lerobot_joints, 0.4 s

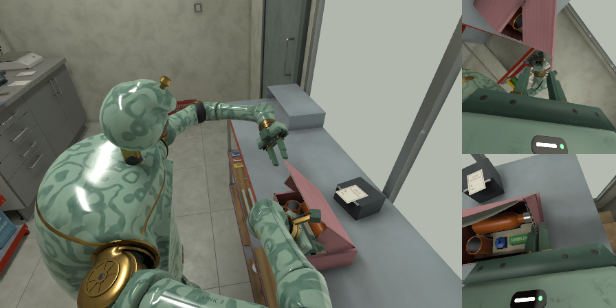R joints 118 34 -113 128 -164 93 75, 538 -120 117, 73 0 -68, 2 -100 2, 3. L joints 83 61 -67 100 -56 67 39, 515 159 204, 3 -94 -34, 57 -26 78, 34. Torso joints 247. Base. Camera 265 -480 722, 11 80 -59, 99 -16 -4
{"right_j1.pos": 117.9, "right_j2.pos": 34.0, "right_j3.pos": -112.6, "right_j4.pos": 127.8, "right_j5.pos": -163.8, "right_j6.pos": 93.1, "right_j7.pos": 75.0, "right_grip.pos": 2, "left_j1.pos": 82.6, "left_j2.pos": 61.3, "left_j3.pos": -66.5, "left_j4.pos": 100.5, "left_j5.pos": -55.8, "left_j6.pos": 67.5, "left_j7.pos": 39.0, "left_grip.pos": 31, "t1.pos": 246.6, "forward.pos": 0.0, "left.pos": 0.0, "turn_left.pos": 0.0}

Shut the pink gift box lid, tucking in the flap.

{"right_j1.pos": 117.8, "right_j2.pos": 34.1, "right_j3.pos": -112.5, "right_j4.pos": 127.6, "right_j5.pos": -163.3, "right_j6.pos": 92.9, "right_j7.pos": 74.9, "right_grip.pos": 4, "left_j1.pos": 74.5, "left_j2.pos": 59.1, "left_j3.pos": -62.1, "left_j4.pos": 95.4, "left_j5.pos": -41.8, "left_j6.pos": 68.8, "left_j7.pos": 35.3, "left_grip.pos": 31, "t1.pos": 246.6, "forward.pos": -0.1, "left.pos": 0.0, "turn_left.pos": 0.0}
